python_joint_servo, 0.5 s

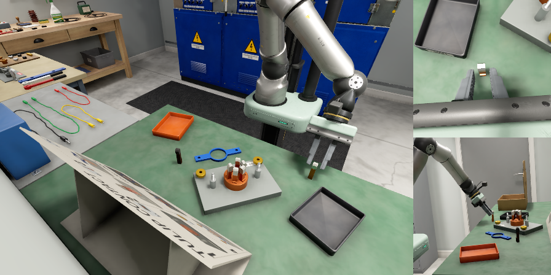R joints 3 33 61 118 -84 53 -71, 469 313 52, 58 1 -81, 1 -100 0, 25. Torso joints 442. Camera 993 332 486, -63 -48 -62, -59 80 -2
arm.servo_j([0.046, 0.583, 1.060, 2.067, -1.466, 0.932, -1.245])
arm.gripper.move(0.025)
torso.move(0.442)

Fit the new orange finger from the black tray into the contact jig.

arm.servo_j([0.056, 0.567, 1.073, 2.062, -1.441, 0.932, -1.267])
arm.gripper.move(0.000)
